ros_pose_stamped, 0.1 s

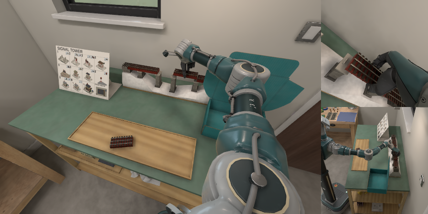R 543 -664 166, -11 -12 -99, 49 -87 5, 43, tips 16 15 124, 24 73 126, 7 73 125, -10 43 56, -22 41 51. Base. Head -42 46. Camera 113 -61 610, 52 -46 -72, -67 -74 0
pose: {position: {x: 0.5435, y: -0.6639, z: 0.1661}, orientation: {x: 0.964, y: 0.253, z: -0.066, w: 0.044}}
gripper: {position: 0.0434}
thumb: {thumb_x: 0.0157, thumb_y: 0.0150, thumb_z: 0.1242}
index: {index_x: 0.0242, index_y: 0.0732, index_z: 0.1256}
middle: {middle_x: 0.0067, middle_y: 0.0734, middle_z: 0.1253}
ring: {ring_x: -0.0105, ring_y: 0.0433, ring_z: 0.0555}
little: {little_x: -0.0220, little_y: 0.0413, little_z: 0.0509}
base: {forward: 0.0000, left: 0.0000, turn_left: 0.000}
head: {pan: -0.733, tilt: 0.801}

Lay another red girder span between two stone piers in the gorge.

pose: {position: {x: 0.5430, y: -0.6643, z: 0.1602}, orientation: {x: 0.964, y: 0.253, z: -0.066, w: 0.043}}
gripper: {position: 0.0289}
thumb: {thumb_x: 0.0180, thumb_y: 0.0359, thumb_z: 0.1203}
index: {index_x: 0.0227, index_y: 0.0614, index_z: 0.1235}
middle: {middle_x: 0.0063, middle_y: 0.0634, middle_z: 0.1223}
ring: {ring_x: -0.0103, ring_y: 0.0428, ring_z: 0.0555}
little: {little_x: -0.0215, little_y: 0.0413, little_z: 0.0509}
base: {forward: 0.0001, left: 0.0000, turn_left: 0.000}
